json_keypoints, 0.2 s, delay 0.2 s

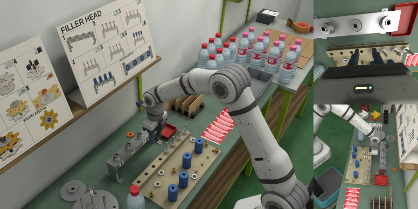R 342 -482 123, 0 -1 -100, -79 -61 1, 40. Base. Camera 589 449 1084, -21 -75 -63, -96 27 -1
{"arm": {"points": [342.8, -481.2, 243.3, 366.2, -463.5, 123.1, 318.8, -500.2, 123.4]}, "base": [0.0, 0.0, 0.000]}

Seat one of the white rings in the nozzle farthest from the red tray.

{"arm": {"points": [345.4, -397.9, 187.5, 368.8, -379.7, 67.5, 321.4, -416.5, 67.6]}, "base": [0.1, 0.0, 0.000]}
